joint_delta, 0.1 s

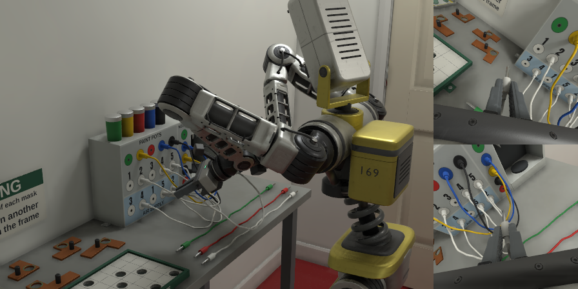R joints 119 -3 -120 131 62 -95 -14, 372 -43 162, 80 -21 -56, -38 -90 -22, 12. L joints 122 26 -137 141 41 -87 -29, 420 178 157, 79 24 -57, 39 -91 15, 12. Torso joints 381. Base. Camera -439 1338 756, 51 -80 -31, -84 -54 0

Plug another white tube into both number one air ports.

R486486510435429562418488 L502597481488394599389488 T502
